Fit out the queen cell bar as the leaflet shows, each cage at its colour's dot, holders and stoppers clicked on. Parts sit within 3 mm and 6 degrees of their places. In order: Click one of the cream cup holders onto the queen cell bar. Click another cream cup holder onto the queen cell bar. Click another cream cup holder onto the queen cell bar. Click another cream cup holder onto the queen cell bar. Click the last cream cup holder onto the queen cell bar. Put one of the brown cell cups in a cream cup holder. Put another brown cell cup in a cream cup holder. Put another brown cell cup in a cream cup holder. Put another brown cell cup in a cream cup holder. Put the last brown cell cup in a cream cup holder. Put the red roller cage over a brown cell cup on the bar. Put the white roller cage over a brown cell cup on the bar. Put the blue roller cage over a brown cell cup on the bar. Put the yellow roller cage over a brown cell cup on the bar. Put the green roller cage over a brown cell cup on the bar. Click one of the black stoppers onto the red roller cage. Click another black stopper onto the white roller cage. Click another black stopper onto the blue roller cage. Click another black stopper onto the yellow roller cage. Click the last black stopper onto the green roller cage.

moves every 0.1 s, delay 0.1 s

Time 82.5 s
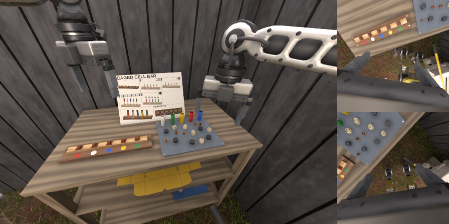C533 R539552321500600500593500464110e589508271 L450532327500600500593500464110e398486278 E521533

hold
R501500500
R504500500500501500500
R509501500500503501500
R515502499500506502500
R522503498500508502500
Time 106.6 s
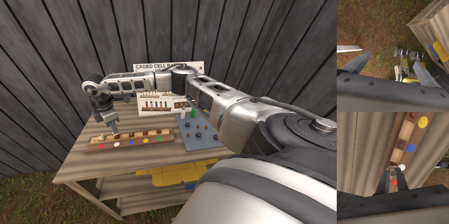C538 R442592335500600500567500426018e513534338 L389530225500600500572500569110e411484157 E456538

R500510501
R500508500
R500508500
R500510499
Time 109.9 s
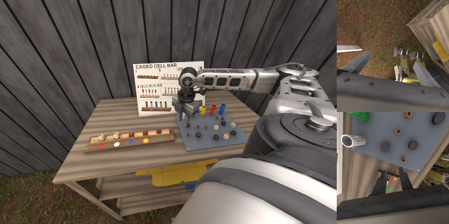C538 R521590346500600500567500426030e587531325 L389530225500600500572500569110e411484157 E456538

R555506508e532497463
R556507508e528499463
R555508508e523500465
R549508507
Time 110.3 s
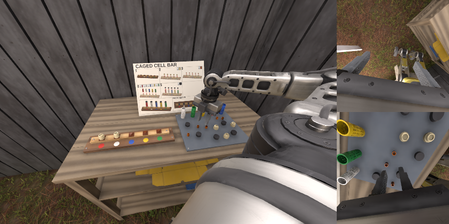C538 R546592349500600500567500426030e602529308 L389529225500600500572500569110e411485157 E456538

R543509506
R532507505
R521506503
R510503502
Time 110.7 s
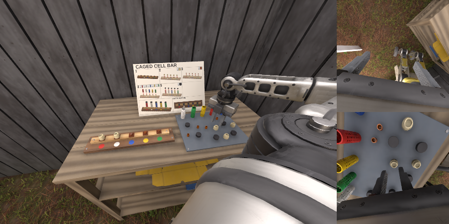C538 R561596351500600500567500426030e607528298 L389530225500600500572500569110e411484157 E456538

hold
hold
hold
R499507500
R498514500
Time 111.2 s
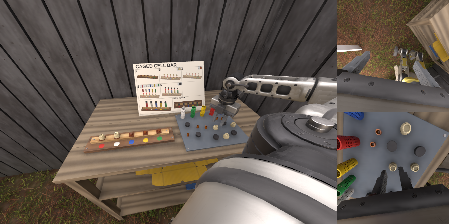C538 R564597352500600500567500426030e608528296 L389530225500600500572500569110e411484157 E456538

R499515500
R500512500
R500507499
R500503500
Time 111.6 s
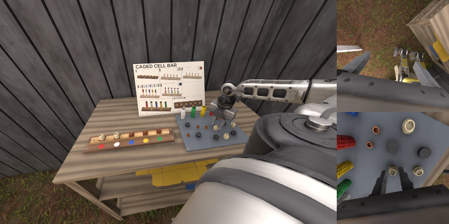C538 R563603352500600500567500426030e607528298 L389530225500600500572500569110e411484157 E456538

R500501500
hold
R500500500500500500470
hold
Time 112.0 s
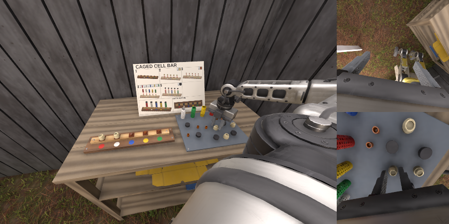C538 R563603352500600500567500426029e607528298 L389530225500600500572500569110e411484157 E456538

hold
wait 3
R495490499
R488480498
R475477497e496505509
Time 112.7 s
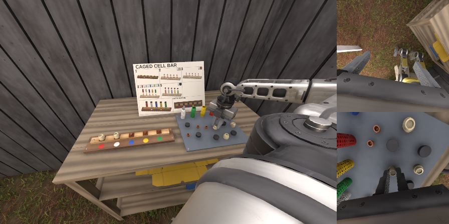C538 R562600351500600500567500426018e607527298 L389530225500600500572500569110e411484157 E456538

R462480495
R453484494
R449488492
R447491492
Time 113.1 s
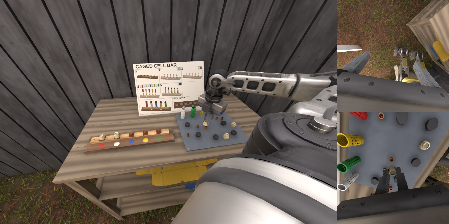C538 R545592349500600500567500426018e604529305 L389530225500600500572500569110e411484157 E456538

R447493492
R446494493
R446495492
R446497492
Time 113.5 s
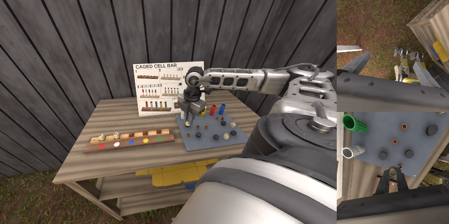C538 R522589346501600500567500426018e592530321 L389530225500600500572500569110e411484157 E456538

R447497492
R447498493
R446499493e452500524
R446500492e450499520
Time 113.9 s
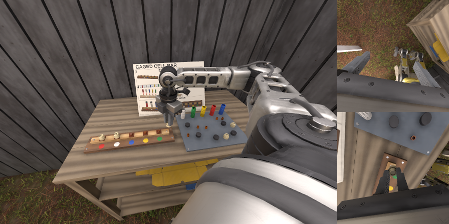C538 R501588343501600500567500426018e573532335 L389530225500600500572500569110e411484157 E456538

R446500492e447498516
R447501492e448502511
R447502493500500501500e450501507
R452504493e454502503
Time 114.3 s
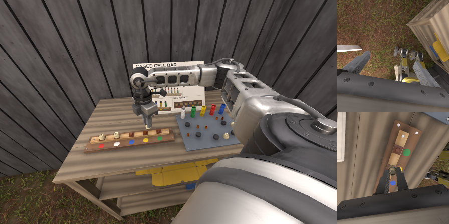C538 R475588340501600500567500425018e550532342 L389530225500600500572500569110e411485157 E456538

R458504494
R469505496
R480505497
R491504499
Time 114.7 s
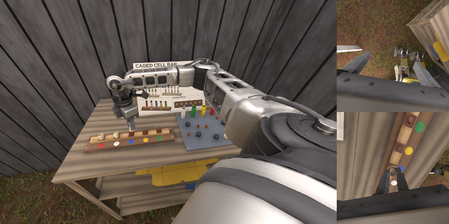C538 R460589338500600500567500425018e532532342 L389529225500600500572500569110e411484157 E456538

hold
R500500500
hold
R500500500
R500505500
R500511500
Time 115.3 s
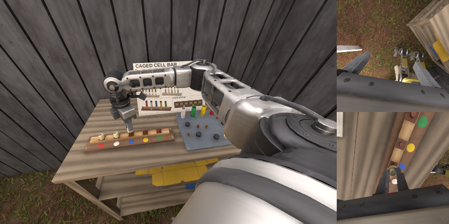C538 R457590337500600500567500425018e529532342 L389529225500600500572500569110e411484157 E456538

R500512500
R500509500
R500508500
R500508500
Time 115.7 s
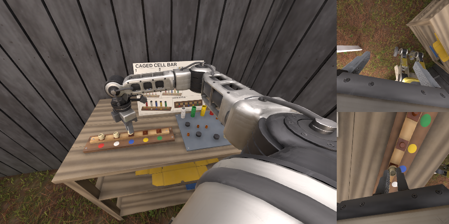C538 R457594337500600500567500425018e529534342 L389529225500600500572500569110e411484157 E456538

R501510500
R501513500
R501515500
R501517500
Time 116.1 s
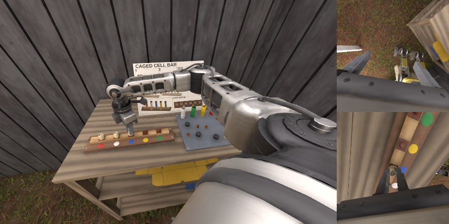C538 R457596338499600501567501425018e529535342 L389529225500600500572500569110e411484158 E456538

R501516500
hold
hold
R501507500
R501501500499499499512
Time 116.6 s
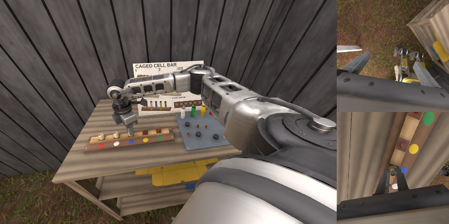C538 R457597338499600501566501425018e529536342 L389529225500600500572500569110e411484158 E456538

R501499500
hold
hold
R500498500
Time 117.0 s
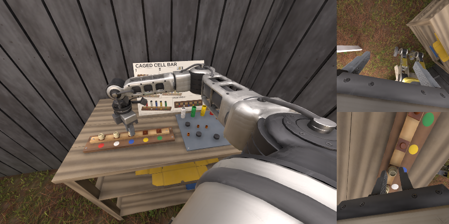C538 R458596337500600500567500426030e529535342 L389529225500600500572500569110e411484157 E456538

R503490500
R508481500
R523479500
R537483501
